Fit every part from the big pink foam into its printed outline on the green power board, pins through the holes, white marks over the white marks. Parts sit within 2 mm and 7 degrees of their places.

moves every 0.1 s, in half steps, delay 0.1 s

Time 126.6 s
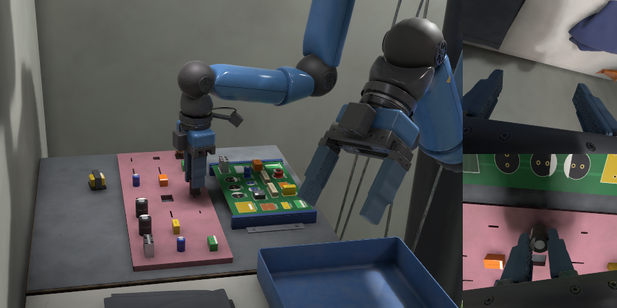C524 R487664577500600500545500411024e554616622 L536599431457573447560480423094e600608509

R554480490
R577492487
R583498487
R572500489
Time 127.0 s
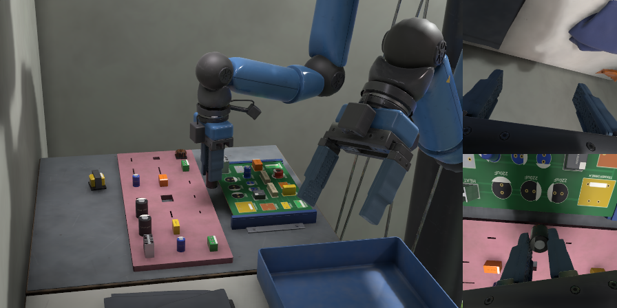C524 R501660575499600500545500411024e562617626 L536600431457573447560480423094e600608509

R550506492
R528510495
R512506496
hold
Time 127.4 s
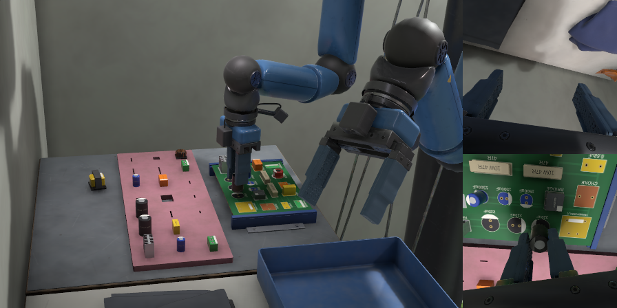C524 R511661573500600500545500411024e565617630 L536599431457573447560480423094e600608509

hold
hold
hold
R498500500
R496502500
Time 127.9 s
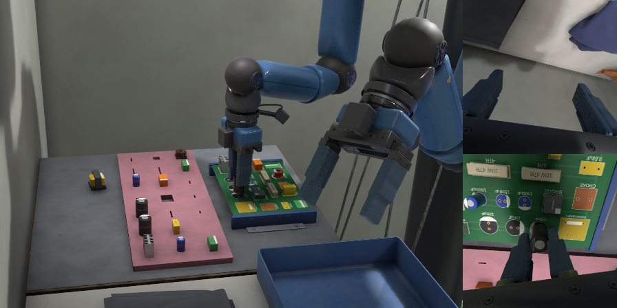C524 R510661573500600500546500411024e565617629 L536599431457573447560480423094e600608509

R498506500500498500500
R500510500
R502512500
R500508500
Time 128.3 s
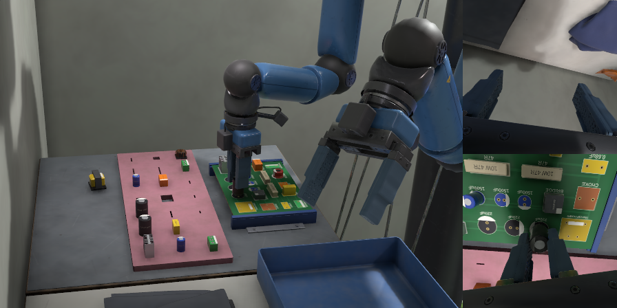C524 R510663573500600500546500411024e565617630 L536599431457573447560480423094e600608509

R500504500
hold
hold
R500500500500500500510
R500500500500500500507
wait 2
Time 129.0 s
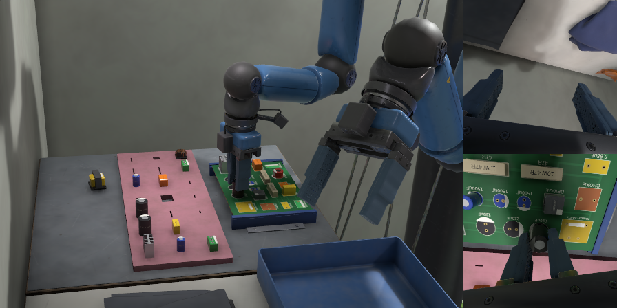C524 R510664573500600500546500411028e565617630 L536599431457573447560480423094e600608509

hold
hold
R500494502
R500482502
R500474500
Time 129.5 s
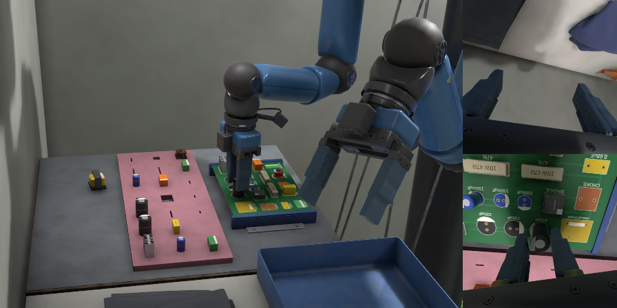C524 R510662573500600500546500411031e565617630 L536599431457573447560480423094e600608509

R498474498
R488482496500500498511
R470492489
R447498480500502500500
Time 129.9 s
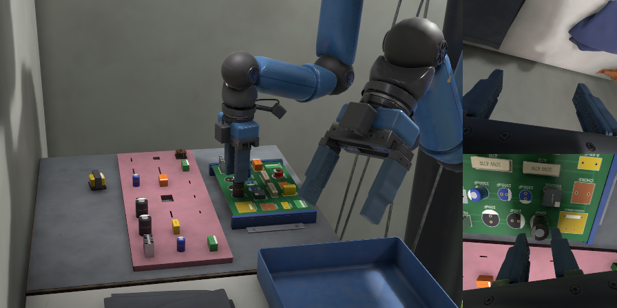C524 R507658572501600500546499411038e562617626 L536599431457573447560480423094e600608509

R423500469
R405500462
R392498458
R388498456
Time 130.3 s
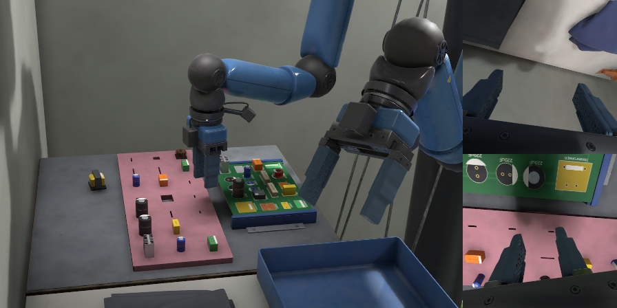C524 R484658562501600500546499411042e547614614 L536599431457573447560480423094e600608509

R392498458
R405502462
R423506471500502502500
R447510480
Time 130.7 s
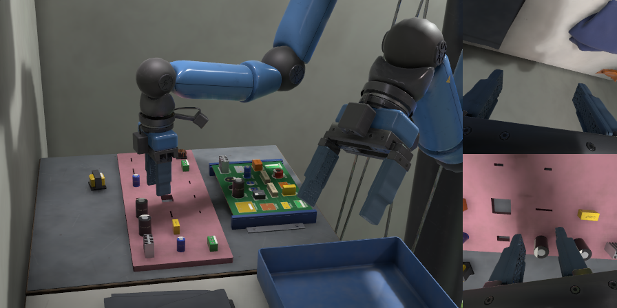C524 R466659555501600500545500411042e529606603 L536600431457573447560480423094e600608509

R470514487
R486512493
R496506500
hold
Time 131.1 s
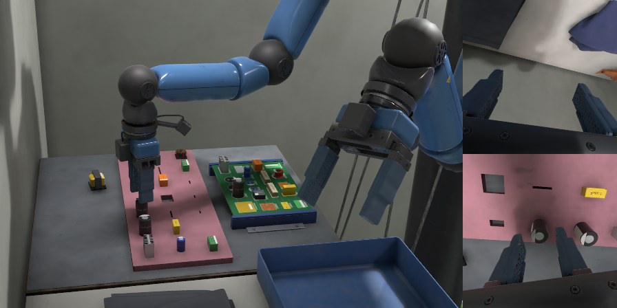C524 R461661554500600500545500411042e526603601 L536599431457573447560480423094e600608509

R502500500
hold
R500504500
R500512500500498500500
